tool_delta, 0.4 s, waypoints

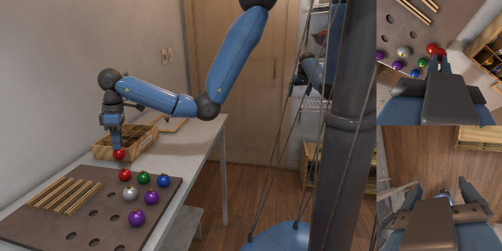R 632 396 1345, 3 94 34, 100 0 -9, 94. L -278 333 707, -11 99 -2, -9 1 100, 11. Base. Camera 477, -4 37 93, 100 9 0

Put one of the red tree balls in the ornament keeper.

R500500500 L506662508495499536498 B500500500
